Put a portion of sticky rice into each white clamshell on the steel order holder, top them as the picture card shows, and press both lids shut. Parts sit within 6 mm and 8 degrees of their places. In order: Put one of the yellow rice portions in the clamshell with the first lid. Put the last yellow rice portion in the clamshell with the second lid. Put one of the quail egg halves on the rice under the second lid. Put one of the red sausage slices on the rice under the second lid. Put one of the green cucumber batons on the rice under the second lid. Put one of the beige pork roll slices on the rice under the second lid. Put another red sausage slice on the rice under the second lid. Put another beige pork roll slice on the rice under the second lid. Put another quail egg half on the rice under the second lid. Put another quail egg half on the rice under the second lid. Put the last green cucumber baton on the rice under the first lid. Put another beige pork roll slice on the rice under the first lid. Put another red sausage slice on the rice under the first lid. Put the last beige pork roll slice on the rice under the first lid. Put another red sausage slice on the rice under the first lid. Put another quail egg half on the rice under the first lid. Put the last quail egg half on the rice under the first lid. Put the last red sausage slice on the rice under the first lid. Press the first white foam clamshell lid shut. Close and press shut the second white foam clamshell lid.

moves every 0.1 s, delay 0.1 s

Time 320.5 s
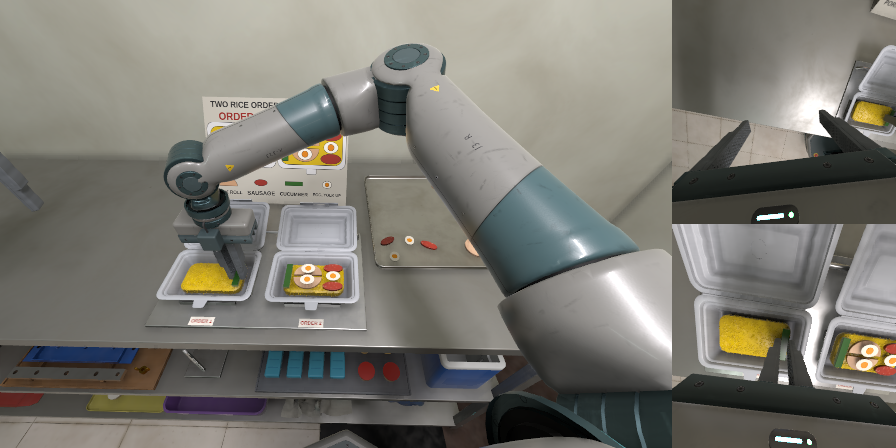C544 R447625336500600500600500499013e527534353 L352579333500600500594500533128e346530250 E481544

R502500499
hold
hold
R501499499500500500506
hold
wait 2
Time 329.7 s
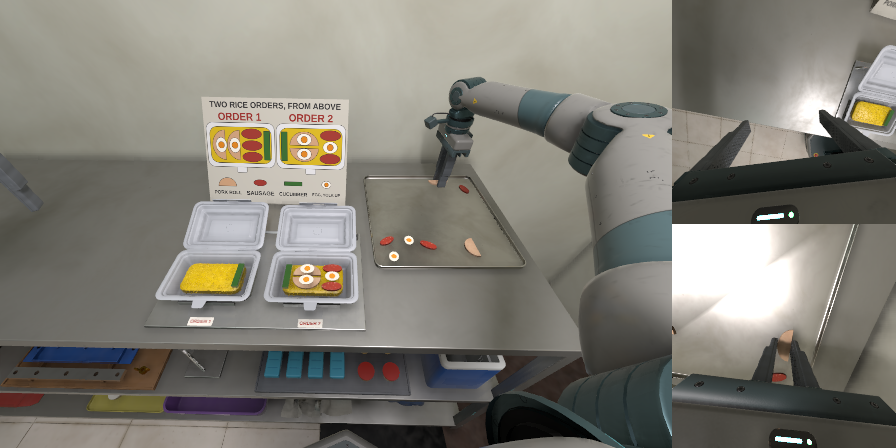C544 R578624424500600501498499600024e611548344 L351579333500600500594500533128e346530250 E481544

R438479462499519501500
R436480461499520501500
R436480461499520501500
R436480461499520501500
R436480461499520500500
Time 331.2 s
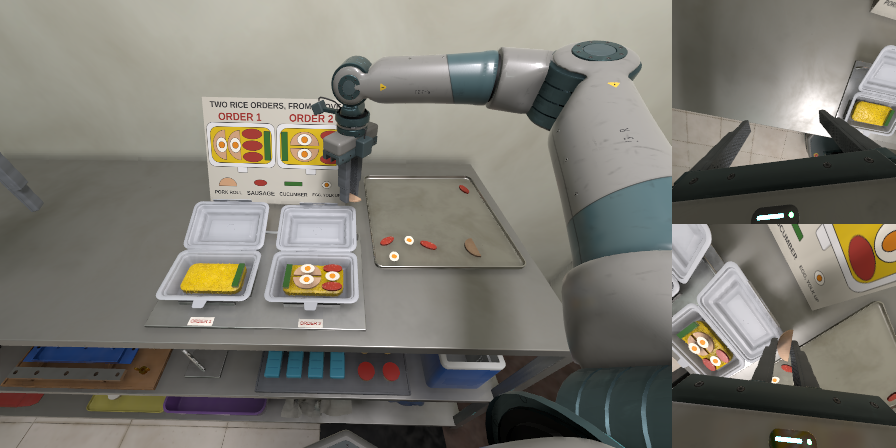C544 R506607381500600500569500572025e586532353 L351579333500600500594500533128e346530250 E481544

R435504460500520501500e442493509
R435506461500520501500e440495507
R436508462500520501500
R436509462500519501500
R436510462500519501500
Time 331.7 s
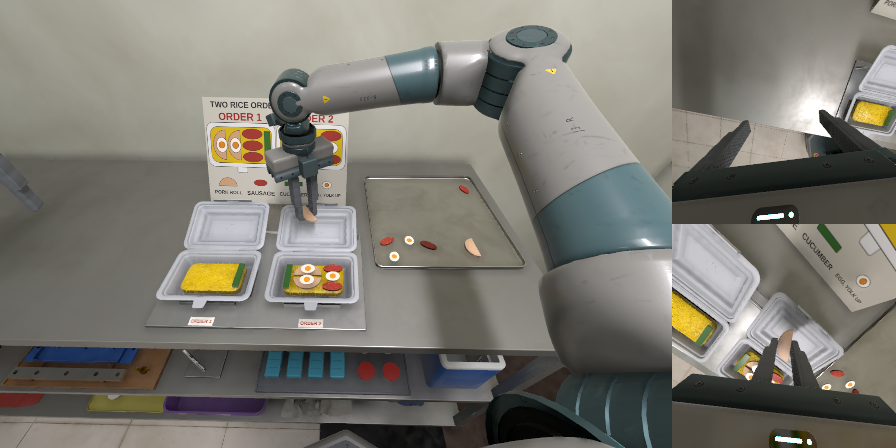C544 R480609366500600500586500551025e564529356 L352579333500600500594500533128e346530250 E481544

R436510461500520501500
R436510461500520501500
R436510461500520500500
R436510461500520500500
R436510461500520501500e431503483
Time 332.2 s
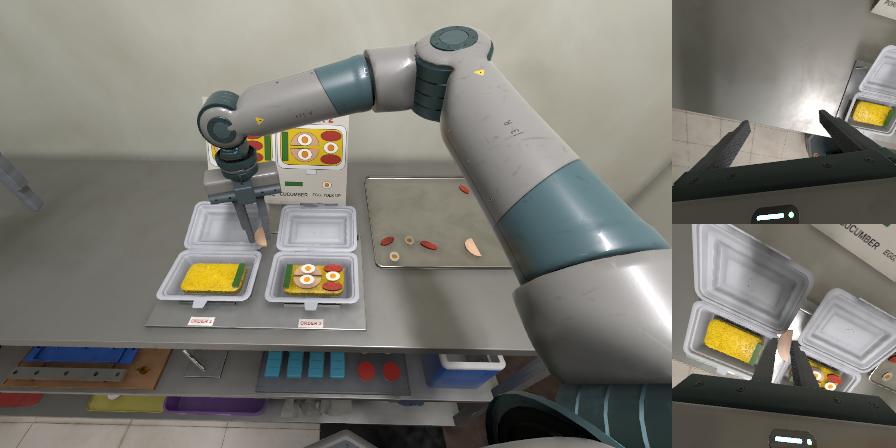C544 R455613352500600500597500526025e538529355 L352579333500600500594500533128e346530250 E481544

R436511461500519501500
R440512464501518501500
R457513473501513501500
R475513484
R491510493500503501500
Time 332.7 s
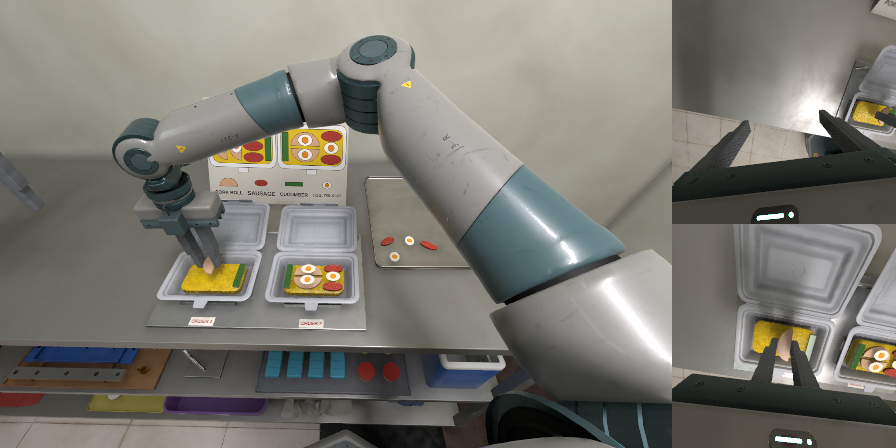C544 R431618337501600500600499501025e513531348 L352579333500600500594500533128e347530250 E481544

hold
hold
hold
hold
hold
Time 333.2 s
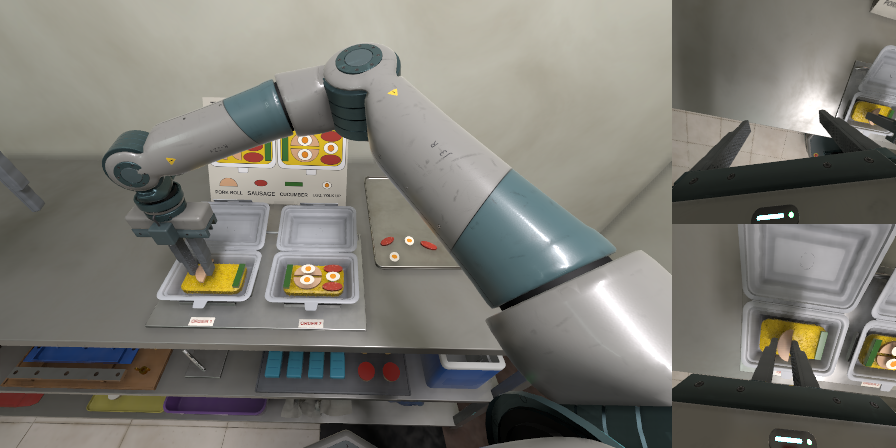C544 R428621336500600500600500499025e510533347 L352579333500600500594500533128e346530250 E481544

hold
R502499500
hold
R502499500
R502499500
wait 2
R502501499
R501504499
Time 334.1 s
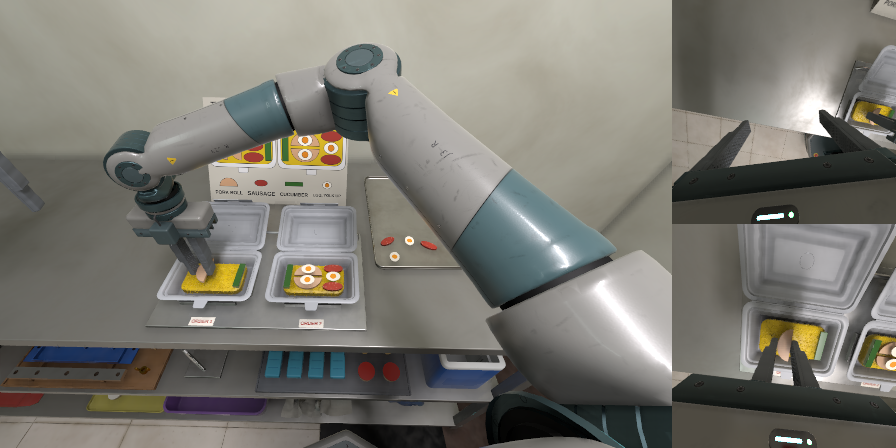C544 R429621336500600500600500499025e511533347 L352579333500600500594500533128e346530250 E481544

R501508499
R501511499
R502512500
R502510500
hold
